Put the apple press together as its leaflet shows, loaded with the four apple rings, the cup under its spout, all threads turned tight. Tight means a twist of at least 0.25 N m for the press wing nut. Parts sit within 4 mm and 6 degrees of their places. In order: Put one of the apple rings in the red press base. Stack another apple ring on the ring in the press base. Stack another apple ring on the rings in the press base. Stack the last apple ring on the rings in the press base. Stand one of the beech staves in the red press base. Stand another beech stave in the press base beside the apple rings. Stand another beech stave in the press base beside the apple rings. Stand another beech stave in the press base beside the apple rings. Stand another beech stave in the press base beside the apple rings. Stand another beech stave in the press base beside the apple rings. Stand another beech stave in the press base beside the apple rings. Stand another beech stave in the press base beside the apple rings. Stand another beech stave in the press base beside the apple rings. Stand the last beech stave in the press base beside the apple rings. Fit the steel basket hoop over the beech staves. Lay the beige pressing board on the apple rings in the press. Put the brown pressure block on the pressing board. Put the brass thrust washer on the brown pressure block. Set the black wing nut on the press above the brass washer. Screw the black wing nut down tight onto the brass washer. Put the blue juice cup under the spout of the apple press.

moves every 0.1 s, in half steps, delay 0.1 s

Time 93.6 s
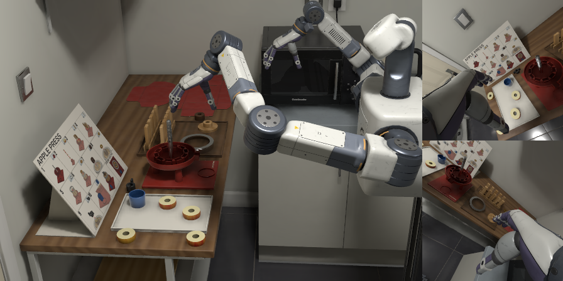C527 R558683756500600500401500511096t515488623i521606624m504606625r487607622l472604602e642690755 L479673650500600500599500490096t515512623i521394624m504394625r487393622l472396602e527657573

hold
R500494500 L500494500
R500480500e500482500 L500480500e500482500
R500462500e500462500 L500462500e500462500
R500448500e500450500 L500448500e500448500
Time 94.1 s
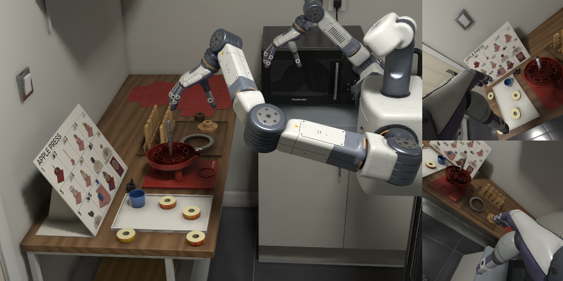C527 R558679756500600500401500511096t515488623i521606624m504606625r487607622l472604602e642687755 L479669650500600500599500489096t515512623i521394624m504394625r487393622l472396602e527654574

R502446499e498448501 L502446499e501446502
R500446500e497450502 L500446500e501450502
R500458500e500456500 L500458500e500458500
R500474500e506468498 L500476500e498470497
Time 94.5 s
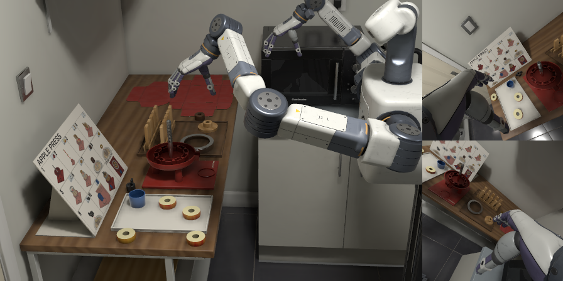C527 R558669756500600500401500511096t515488623i521606624m504606625r487607622l472604602e641677755 L479659650500600500599500490096t515512623i521394624m504394625r487393622l472396602e527644574

R500492500
hold
hold
L498498501
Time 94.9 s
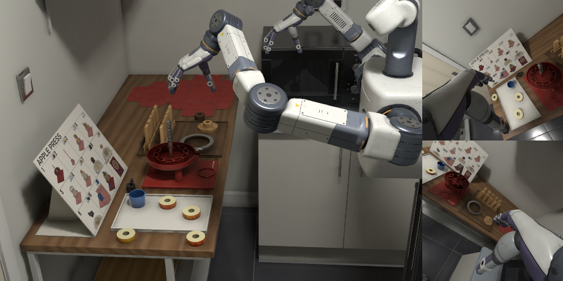C527 R559668756500600500401500511096t515488623i521606624m504606625r487607622l472604602e642675755 L479659650500600500599500490096t515512623i521394624m504394625r487393622l472396602e527642573

hold
hold
B500499504
B500498511
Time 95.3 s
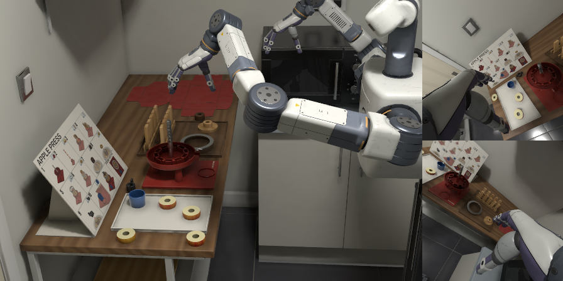C527 R558668756500600500401500510096t515488623i521606624m504606625r487607622l472604602e641675755 L479658650500600500599500490096t515512623i521394624m504394625r487393622l472396602e527642573

B500497520
B500496528
B500495536
B500494542
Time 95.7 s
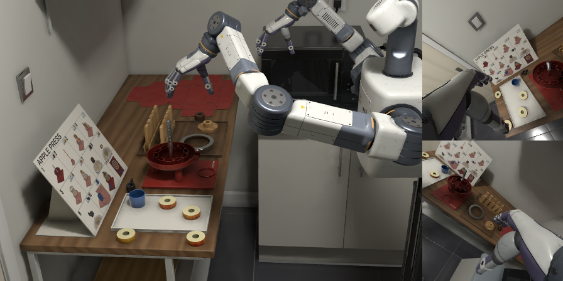C527 R548668752500600500400500503096t515488623i521606624m504606625r487607622l472604602e631675757 L477658640500600500600500497096t515512623i521394624m504394625r487393622l472396602e530642567

B499492550
B499491556
B499490562
B498489567
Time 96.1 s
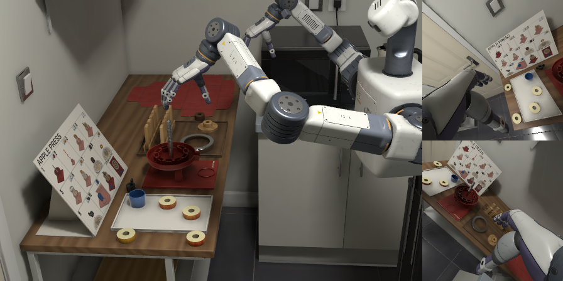C527 R528668740500600500401500487096t515488623i521606624m504606625r487607622l472604602e609675759 L476658619500600500599500513096t515512623i521394624m504394625r487393622l472396602e540642555

B497488573
B496487578
B495487581
B494487583
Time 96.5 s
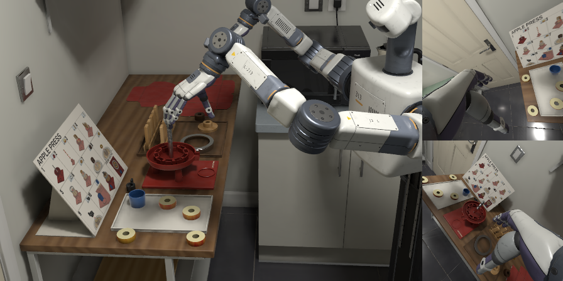C527 R505668720500600500406500466096t515488623i521606624m504606625r487607622l472604602e581675756 L481658590500600500594500534096t515512623i521394624m504394625r487393622l472396602e557642542

B493486586
B493486586
B492486588
B490488587
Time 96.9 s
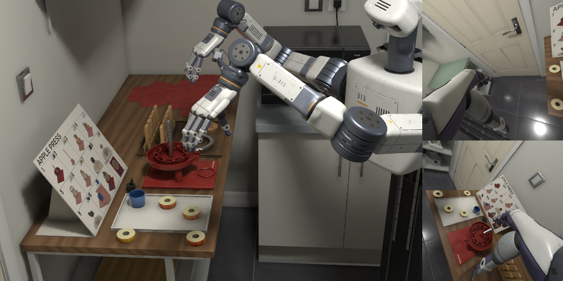C527 R486668691501600500418500443096t515488623i521606624m504606625r487607622l472604602e550675745 L495658559500600500582500557096t515512623i521394624m504394625r487393622l472396602e581642532

B489489585
B490489584
B490490582
B489491579
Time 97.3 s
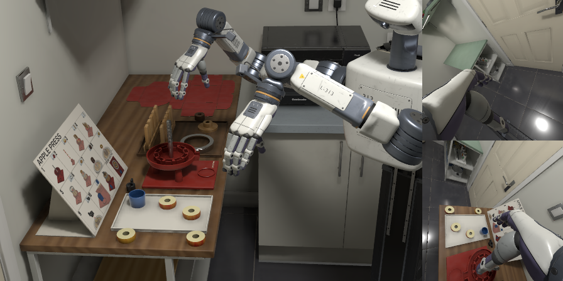C527 R477668660500600500434500425096t515488623i521606624m504606625r487607622l472604602e526675727 L519658534500600500566500575096t515512623i521394624m504394625r487393622l472396602e608642529

B489493576
B490494571
B491495567
B491496560
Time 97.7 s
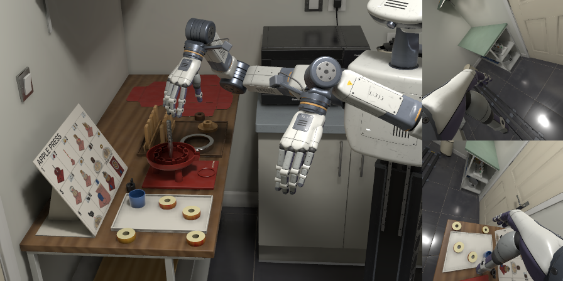C527 R477667632500600500451500413096t515488623i521606624m504606625r487607622l472604602e511675708 L544658517500600500549500587096t515512623i521394624m504394625r487393622l472396602e632642531

B492496554
B493497548
B494498541
B496499534
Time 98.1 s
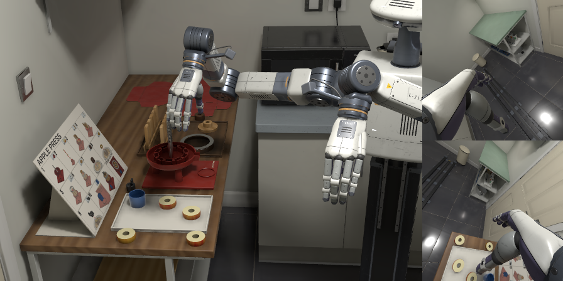C527 R480668613500600500464500407096t515488623i521606624m504606625r487607622l472604602e503675693 L563658509500600500536500593096t515512623i521394624m504394625r487393622l472396602e649642535

B497499525
B498499517
B498500509
hold
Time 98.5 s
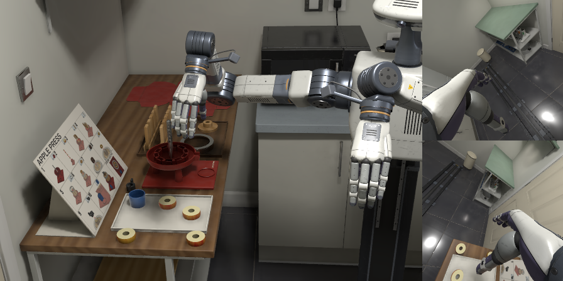C527 R483668605500600500469500405096t515488623i521606624m504606625r487607622l472604602e501675687 L571658506500600500531500595096t515512623i521394624m504394625r487393622l472396602e655642537

hold
hold
hold
hold
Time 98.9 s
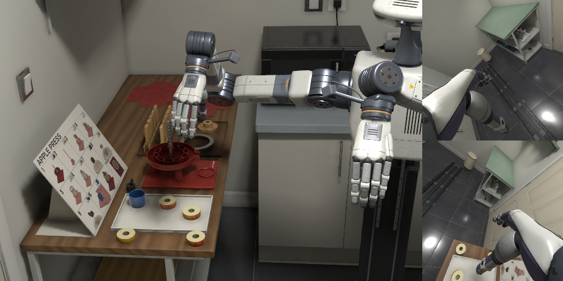C527 R483668605500600500469500405096t515488623i521606624m504606625r487607622l472604602e501675687 L571658506500600500531500595096t515512623i521394624m504394625r487393622l472396602e655642537

Ri499500500m500493500r500499500
Ri497500500m500467494r500480501l501492504
Ri495500500m501444473r501448487l503463506
Ri495500500m502448456r502437457l507439486
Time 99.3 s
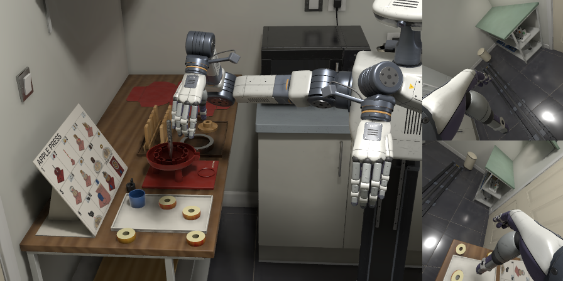C527 R483668605500600500469500405087t515488623i518605624m505573618r488584622l473593607e501675687 L571658506500600500531500595096t515512623i521394624m504394625r487393622l472396602e655642537

Rm501471460r502457447l507445457
Rm501491478r502485460l505472453
Rm501498493r501498486l501496471
Rm501500494r500500498l500500493
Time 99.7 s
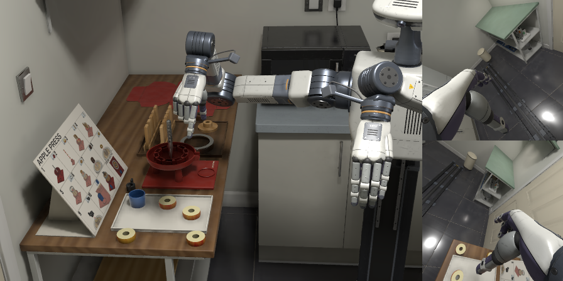C527 R483668605500600500469500405072t515488623i515605624m506543579r490540569l479538563e501675687 L571658506500600500531500595096t515512623i521394624m504394625r487393622l472396602e655642537

Rm500500495r500500498l500500498
R498502501t500506502i500488502r500500496l500500498
R495504506499504498500t500512502i500483502
R489512516498508497500t500511501r500500498
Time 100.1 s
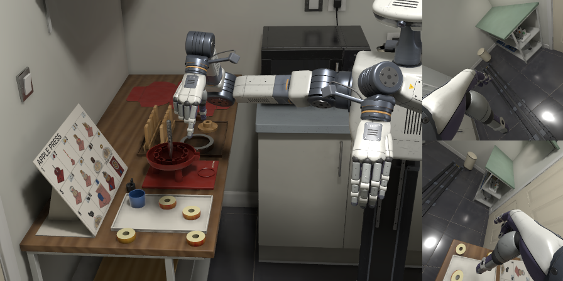C527 R483668606500600500469500405062t515493625i515595626m506544574r490540567l479539560e502676687 L571658506500600500531500595096t515512623i521394624m504394625r487393622l472396602e655642537

R480530530495516494500t500511500i500496500
R469552544490524490500t500499500i500499500
R460568556489530489500t500510501i501487500m500500498r500500499l500501499
R456574564487532487500t500503500i500498500m501500500r500501500l500501500
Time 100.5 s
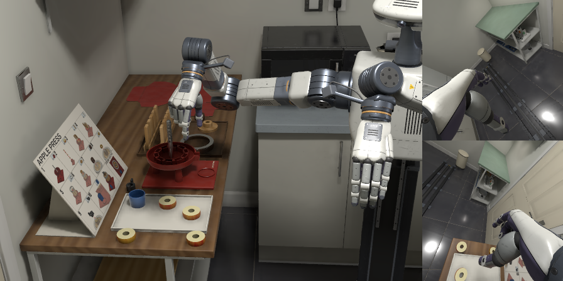C527 R477676613506600494455497411050t515501625i515587626m506544574r490540566l479539560e507684694 L571658506500600500531500595096t515512623i521394624m504394625r487393622l472396602e655642537

R454578568487534487500t500516500i500488500m500500499r500500499l500500499e561560549
R454576565487536487500t499498499i499507500m500500501r500500501l500500501
R456578564489536486500t500498499
R456578564489534486500i500508499
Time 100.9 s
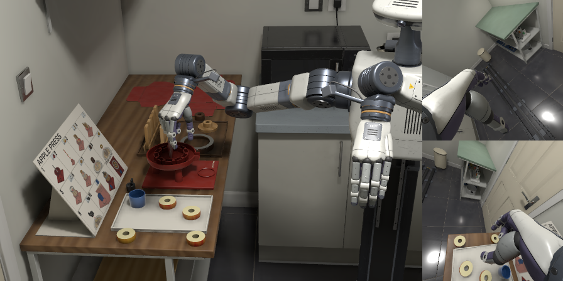C527 R469692626513598483435495424043t515507625i515586626m506543574r490540566l478539560e519696702 L571658506500600500531500595096t515512623i521394624m504394625r487393622l472396602e655642537

R454578565487534487500
R454578565487534487500
R458584563487534487500
R462588559489532489500e547538512
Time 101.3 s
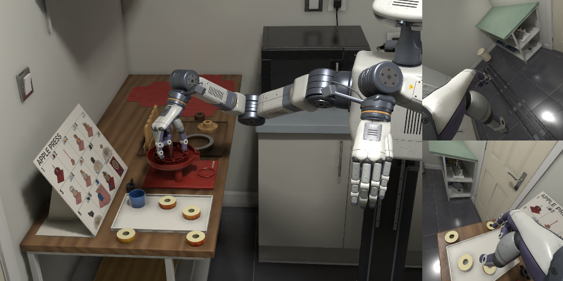C527 R460707638517594472419497441046t515505624i515588625m506544574r490540566l478539560e529705705 L571658506500600500531500595096t515512623i521394624m504394625r487393622l472396602e655642537

R465594552490528490500e546536507
R470600546493524490500
R476604534495518494500
R484606525496514495500
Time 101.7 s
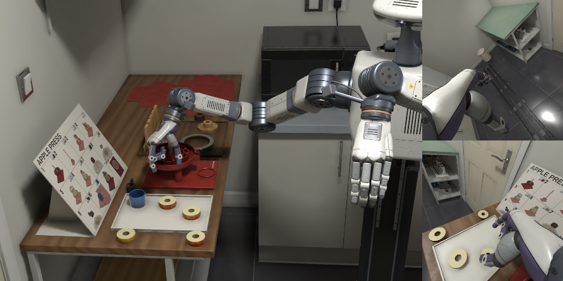C527 R454726647518591463410500456046t515505624i515588625m506544574r490540566l478539560e537712706 L571658506500600500531500595096t515512623i521394624m504394625r487393622l472396602e655642537

R489598516498508497500
R495584509499506498500
R498564504
R500542500
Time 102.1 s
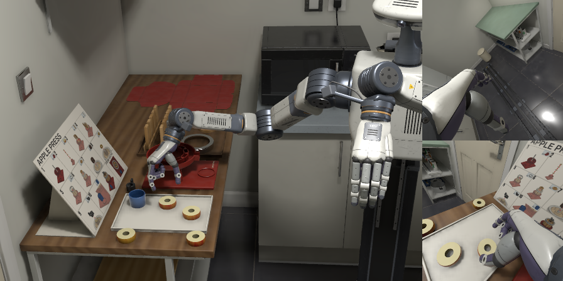C527 R453743649518591461409501460046t515505624i515588625m506544574r490540566l478539560e542718703 L571658506500600500531500595096t515512623i521394624m504394625r487393622l472396602e655642537

R500520500
hold
hold
R500502500
R499512498
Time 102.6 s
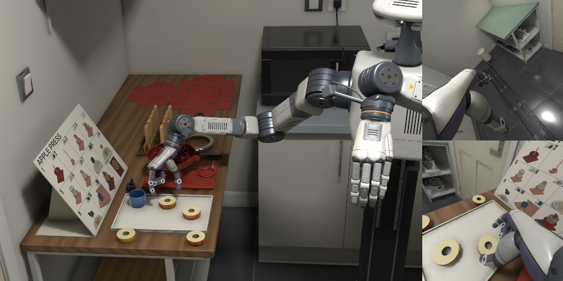C527 R453746649517591462408500460046t515505624i515588625m506544574r490540566l478539560e543719703 L571658506500600500531500595096t515512623i521394624m504394625r487393622l472396602e655642537

R496526498
R496540498
R497544500
R500540500
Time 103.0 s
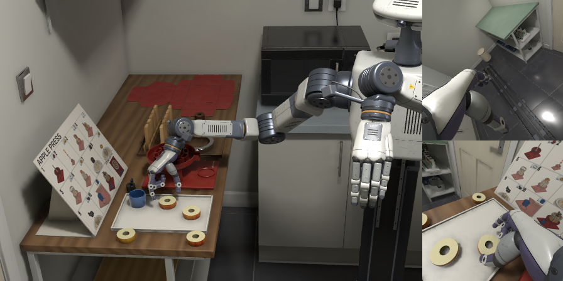C527 R452751649517591462408500460046t515505624i515588625m506544574r490540566l478539560e543721701 L571658506500600500531500595096t515512623i521394624m504394625r487393622l472396602e655642537

R500528500
R500514500498500501500
hold
hold
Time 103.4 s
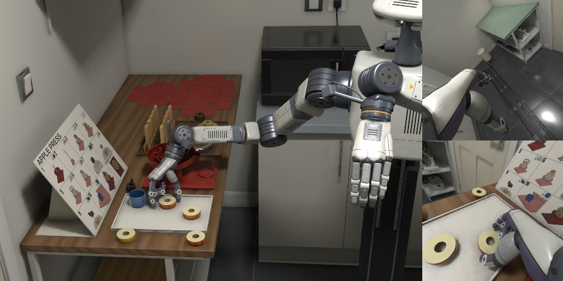C527 R452756648517591461409500460046t515505624i515588625m506544574r490540566l478539560e544722700 L571658506500600500531500595096t515512623i521394624m504394625r487393622l472396602e655642537

R500500500t500506500i500494500
hold
Rt500506500i500494500
Rt500505500i500494500
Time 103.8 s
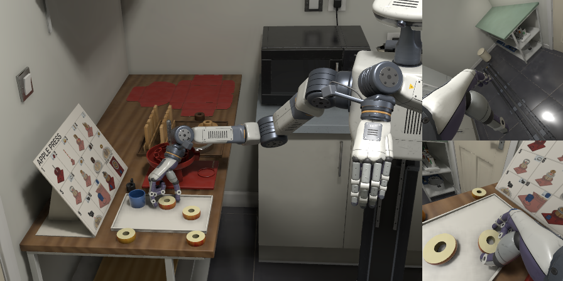C527 R452756649517590461409500460039t515510624i515583625m506544574r490540566l478539560e544722700 L571658506500600500531500595096t515512623i521394624m504394625r487393622l472396602e655642537

Ri500494500
Rt500499500i500499500
Rt500505500i500494500m500500499r500500499l501500499
Rt501511499i501489499m500500497r500500497l501500497
Rt500515499i501486499
Rm500500497r500500497
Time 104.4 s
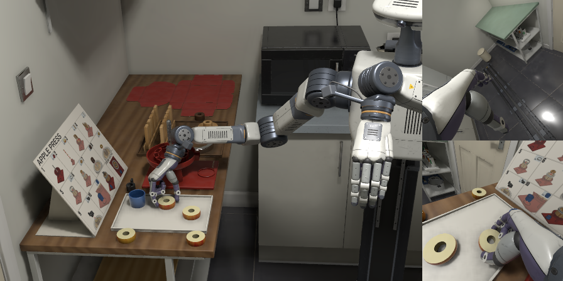C527 R452756648517590461409500460035t515512624i515579625m506544572r490540565l479539558e544722700 L571658506500600500531500595096t515512623i521394624m504394625r487393622l472396602e655642537

Rt500516498i501485498m500500497r500500497l501500497
Rm500500497r500500497
Rt501516498m500500497r500500497
Rm500500497r500500497l500500498
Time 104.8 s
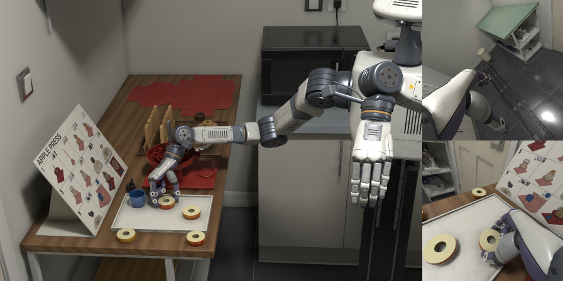C527 R452756649517591461409500460033t515513624i515579625m506544568r490540561l479540555e544722700 L571658506500600500531500595096t515512623i521394624m504394625r487393622l472396602e655642537

R500490500
R500470500m500500497r500501497l500500498
R498440501
R500412503
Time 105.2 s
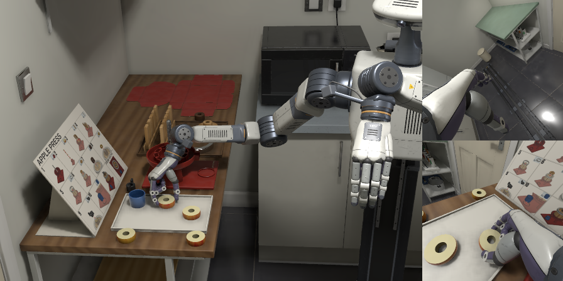C527 R452753649517591461409500460033t515513624i515579625m506544565r491540558l479540553e543721701 L571658506500600500531500595096t515512623i521394624m504394625r487393622l472396602e655642537

R500394510m500501498r499501499l500501499
R502388519
R503390533
R503394546r500501499l500501499
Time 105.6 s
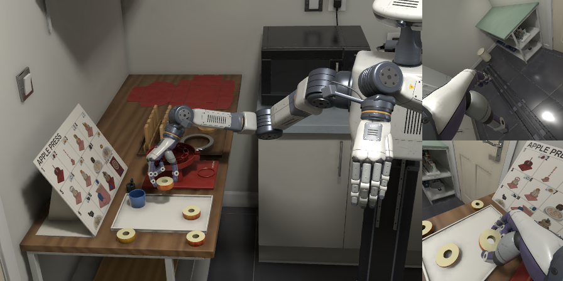C527 R452732651517591461408499460034t515513624i515579625m506545563r490541557l479541552e540714706 L571658506500600500531500595096t515512623i521394624m504394625r487393622l472396602e655642537

R501404560
R501412570
R502422582
R502428592
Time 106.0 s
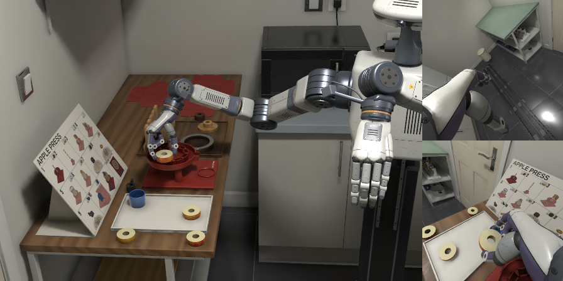C527 R453714663517591461408499460034t515513624i515579625m506545563r490542556l478541551e537707710 L571658506500600500531500595096t515512623i521394624m504394625r487393622l472396602e655642537

R503436599e492470516
R503442599e486476508
R503446596e486472508
R503450589
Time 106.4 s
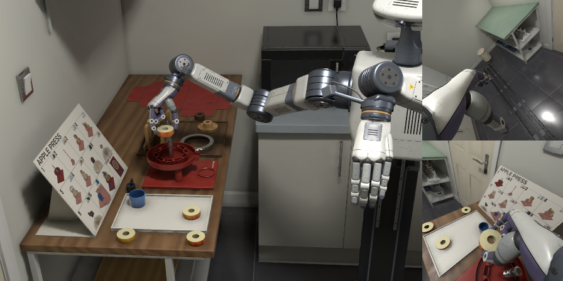C527 R453701682517590461409499460034t515513624i515579625m506545563r490542556l478541551e535701713 L571658506500600500531500595096t515512623i521394624m504394625r487393622l472396602e655642537

R501464577
R502484559
R501506540
R499522518
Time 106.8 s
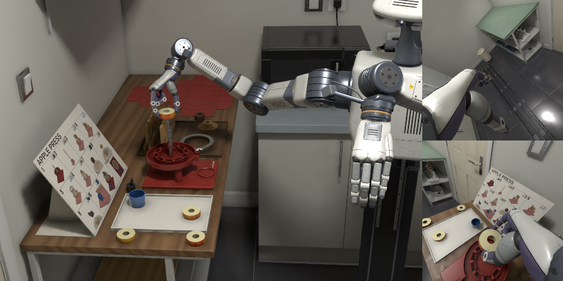C527 R454696696517590461409499460034t515513624i515579625m506545563r490542556l478541551e535696715 L571658506500600500531500595096t515512623i521394624m504394625r487393622l472396602e655642537

R499526508
hold
hold
hold
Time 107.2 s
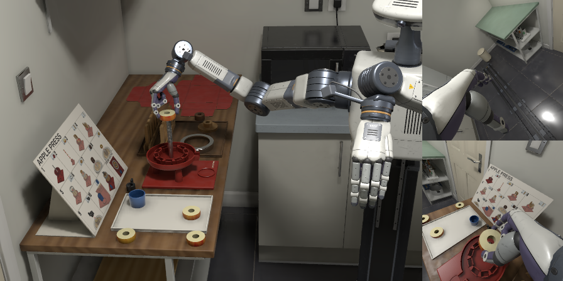C527 R454699698517590461409500459034t515513624i515579625m506545563r490542556l478541551e535697715 L571658506500600500531500595096t515512623i521394624m504394625r487393622l472396602e655642537

R503504498501500504500
R508510497502500509500
R506518498
R504522499
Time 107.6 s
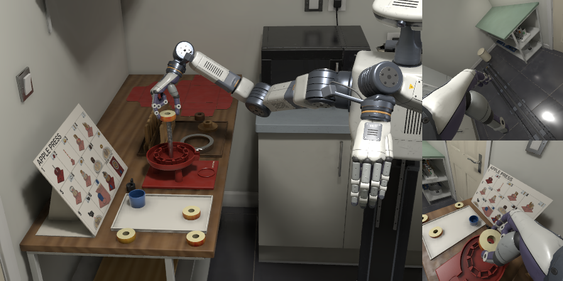C527 R454700697514591462409497459034t515513624i515579625m506545563r490542556l478541551e538700715 L571658506500600500531500595096t515512623i521394624m504394625r487393622l472396602e655642537

R500534500
R499550498
R499572498
R500588500
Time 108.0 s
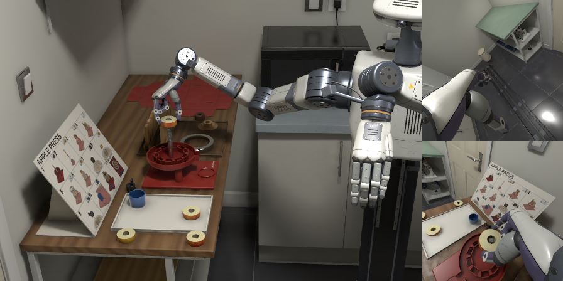C527 R454708697514591462409496459034t515513624i515579625m506545563r490542556l478541551e540704713 L571658506500600500531500595096t515512623i521394624m504394625r487393622l472396602e655642537

R500594500
R500596500
R500590500
R500578500
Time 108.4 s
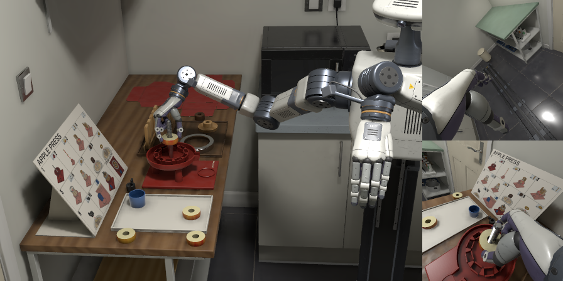C527 R454727697514591462409497459034t515513624i515579625m506545563r490542556l478541551e544712710 L571658506500600500531500595096t515512623i521394624m504394625r487393622l472396602e655642537

R500556500
R500536500
R500518500
hold
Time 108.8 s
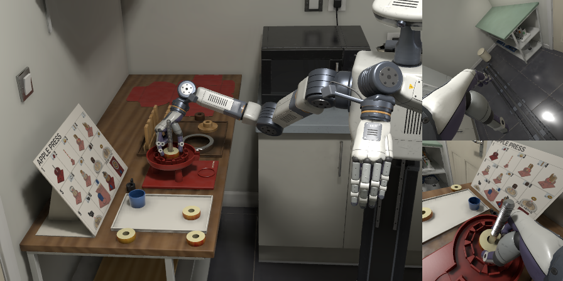C527 R454737697514591461409496459034t515513624i515579625m506545563r490542556l478541551e545715708 L571658506500600500531500595096t515512623i521394624m504394625r487393622l472396602e655642537

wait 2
Rt500508499i501492499
Rt499500500i500499500
Rt500498500i500502500
Rt500496500i500504500
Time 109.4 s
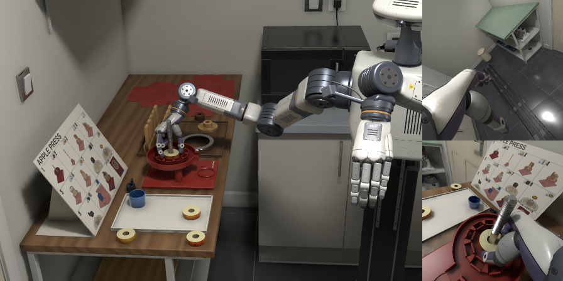C527 R454737697513591462409496459036t515512624i515580625m506545563r490542556l478541551e545715708 L571658506500600500531500595096t515512623i521394624m504394625r487393622l472396602e655642537

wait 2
Rt501497500i500502500
Rt501496500
hold
Rt501495500i500503500
hold
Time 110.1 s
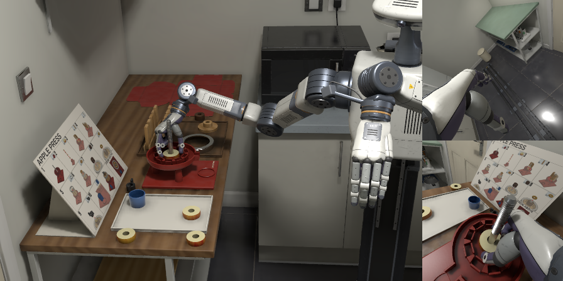C527 R454737697513591462409496460038t515511624i515583625m506545563r490542556l478541551e545715708 L571658506500600500531500595096t515512623i521394624m504394625r487393622l472396602e655642537

Rt501494500
R501490502i500503500
R501474502t501493500
R503446500
R502418499i500501500
R500396497t499502500i500499500m500499505r500499502l501498502
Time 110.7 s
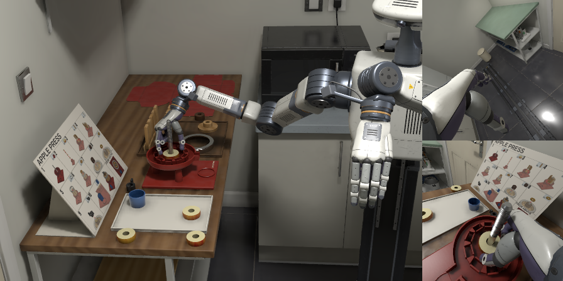C527 R455731697513591462409496460046t516505624i515585625m506545563r490542556l478541551e544712710 L571658506500600500531500595096t515512623i521394624m504394625r487393622l472396602e655642537

R500388497t499504500m500499506r500499506l501498505
R503394485t499501500i500503500m500500506r500500505l501498505
R510418467t500499500m500500506r500499503l500499503
R518452441m500500505r500500502l500500502
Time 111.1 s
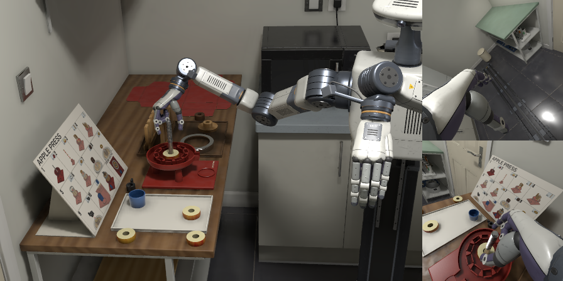C527 R455710695513591462409496460044t515507624i515586625m506544569r490541561l479539556e540705713 L571658506500600500531500595096t515512623i521394624m504394625r487393622l472396602e655642537

R522488417500500497500m500500504r500500502l500500502
R526518399r500500502
R528536392m500500501r500500502l500500502
R530544391499500498500r500500502
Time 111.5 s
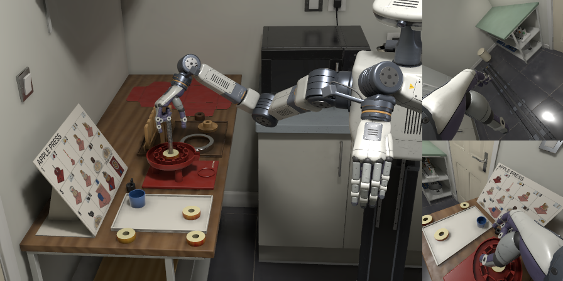C527 R459708679514592462409498460046t515505624i515588625m506544574r490541563l479539558e543711711 L571658506500600500531500595096t515512623i521394624m504394625r487393622l472396602e655642537

R530546391498500497500r500500502
R530544391
R530544391
R529546394499500498500
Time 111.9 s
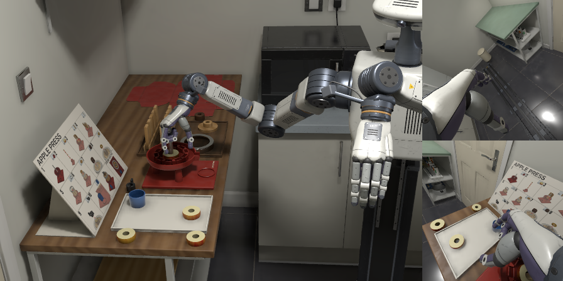C527 R465717658515591462409499460046t515505624i515588625m506544574r490541565l478539559e546718705 L571658506500600500531500595096t515512623i521394624m504394625r487393622l472396602e655642537

R530546391
R527552401499500498500
R522564417
R516580442
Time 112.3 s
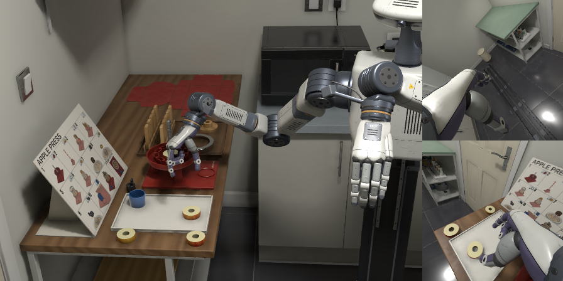C527 R471727638516591461409499460046t515505624i515588625m506544574r490541566l478539559e549725700 L571658506500600500531500595096t515512623i521394624m504394625r487393622l472396602e655642537

R508590471
R503584490
R500562500500500500500
R500536500
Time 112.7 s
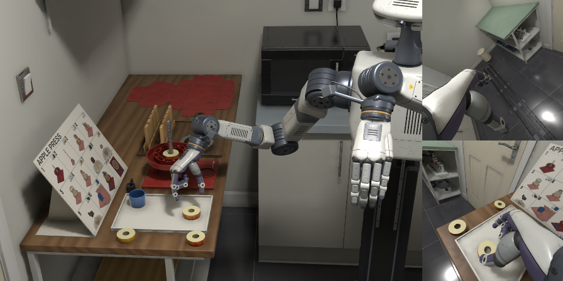C527 R472743632517591461409499460046t515505624i515588625m506544574r490541566l478539559e555729697 L571658506500600500531500595096t515512623i521394624m504394625r487393622l472396602e655642537

R500516500
hold
hold
R501514502
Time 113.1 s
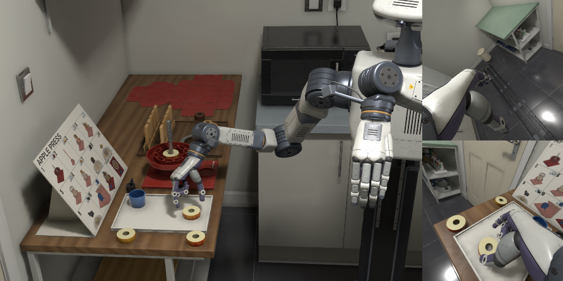C527 R472746632517591461409499460046t515505624i515588625m506544574r490541566l478539559e556730696 L571658506500600500531500595096t515512623i521394624m504394625r487393622l472396602e655642537

R503528500
R503542500
R500542500
R500538500
